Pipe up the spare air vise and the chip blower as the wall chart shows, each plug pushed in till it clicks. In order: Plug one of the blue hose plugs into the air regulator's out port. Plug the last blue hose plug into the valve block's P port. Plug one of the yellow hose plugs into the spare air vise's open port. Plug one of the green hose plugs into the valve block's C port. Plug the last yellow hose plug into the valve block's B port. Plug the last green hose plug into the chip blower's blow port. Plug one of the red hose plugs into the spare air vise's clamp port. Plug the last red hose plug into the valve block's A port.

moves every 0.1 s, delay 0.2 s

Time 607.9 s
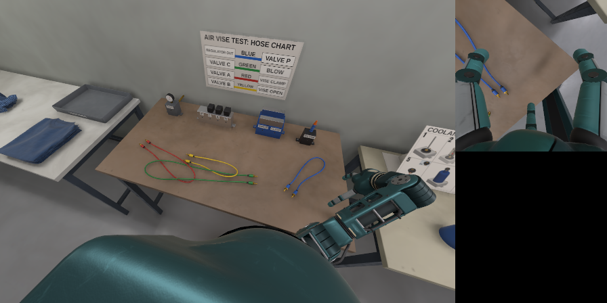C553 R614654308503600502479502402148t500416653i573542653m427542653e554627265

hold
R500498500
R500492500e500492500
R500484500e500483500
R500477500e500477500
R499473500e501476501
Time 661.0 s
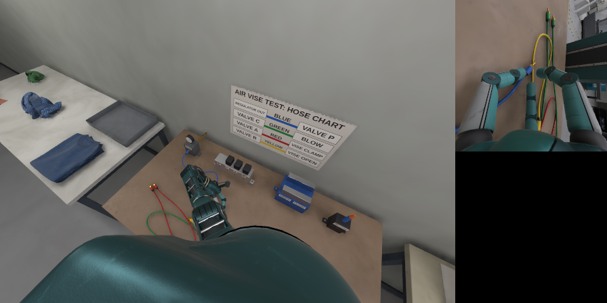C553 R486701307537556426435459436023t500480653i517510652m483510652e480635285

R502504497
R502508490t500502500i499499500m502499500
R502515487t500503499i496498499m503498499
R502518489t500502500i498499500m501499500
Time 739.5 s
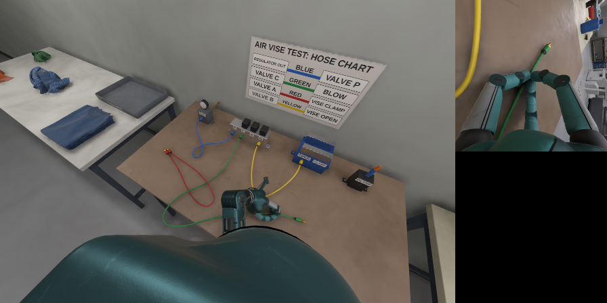C553 R544674299577558474500459409003t500489652i507504651m491505652e501650234

hold
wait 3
R500498500t500502499
R500496500t500499500i503501500m500500499
R499492500t500494500i507504501m495503500
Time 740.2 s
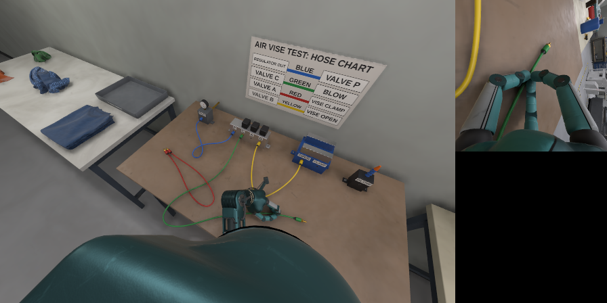C553 R544674299577558474500459409003t500489652i507504651m491505652e501650234

R500489500t500492501i510506502m492504501
R506490500t500492501
R512494499500501499500
R520496498499502497500m498501500
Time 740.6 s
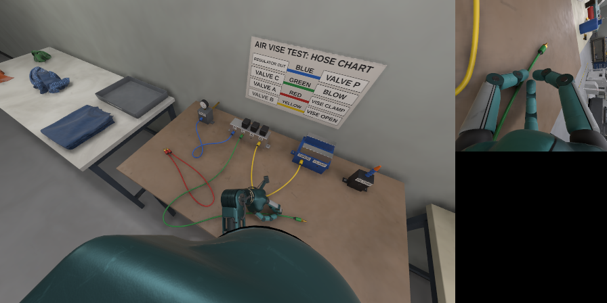C553 R544671299577558474500459409016t500483652i514508652m486508652e501650235

R525496497499503496500
R521496498499502497500
R514497498499501498500
hold
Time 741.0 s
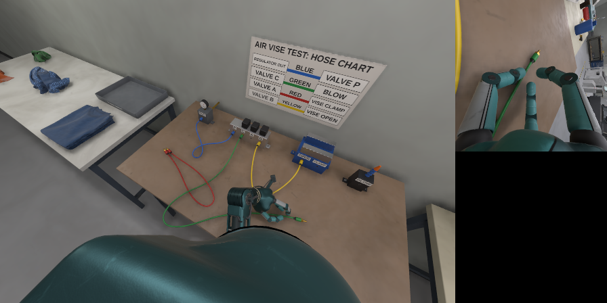C553 R553669297578555471496458409023t500480653i517510653m483510653e500650236

hold
R500500500
hold
R501500500
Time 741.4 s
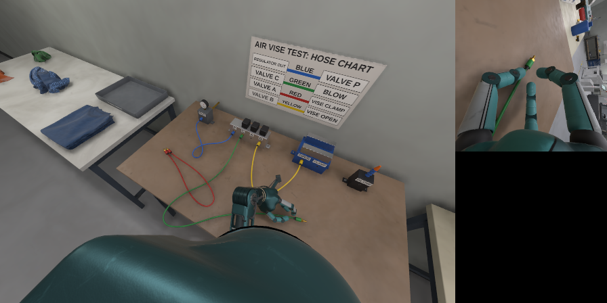C553 R555668297579554470495458410023t500480653i517510653m483510653e500650236

R504501499500499500500
R509502497500498500500
R514505494500496500500
R516508494500495500500t500501500i499500500m501500500
R514512495500496500500t500505498i495497498m505497498
